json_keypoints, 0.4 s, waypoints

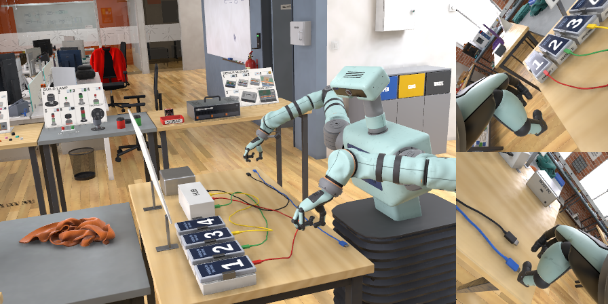R 349 -558 46, 0 0 -100, 100 0 0, 13, tips 14 22 90, 14 57 92, 6 36 62. L 500 333 132, 0 0 -100, -100 0 0, 14, tips 14 -21 90, 14 -58 92, 5 -36 63. Base. Camera 1007 1390 696, -26 -93 -28, -96 28 -5
{"right": {"points": [349.1, -557.8, 165.9, 332.7, -557.8, 45.9, 365.3, -557.9, 45.9], "thumb": [14.0, 21.5, 90.4], "index": [14.1, 57.1, 92.0], "middle": [5.6, 36.5, 62.1]}, "left": {"points": [499.7, 333.2, 252.2, 482.7, 332.7, 132.2, 516.8, 332.8, 132.2], "thumb": [14.4, -20.6, 90.4], "index": [14.1, -58.3, 91.6], "middle": [5.4, -36.2, 62.7]}, "base": [0.0, 0.0, 0.000]}

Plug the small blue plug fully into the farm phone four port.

{"right": {"points": [347.8, -551.9, 141.4, 333.3, -551.6, 21.4, 361.8, -552.0, 21.4], "thumb": [14.0, 22.6, 90.4], "index": [14.2, 54.8, 91.8], "middle": [4.7, 36.5, 62.1]}, "left": {"points": [499.8, 333.1, 252.2, 482.8, 332.8, 132.2, 516.8, 332.8, 132.2], "thumb": [14.5, -20.2, 91.3], "index": [14.0, -58.4, 91.5], "middle": [5.4, -36.3, 62.8]}, "base": [0.0, -0.2, 0.000]}
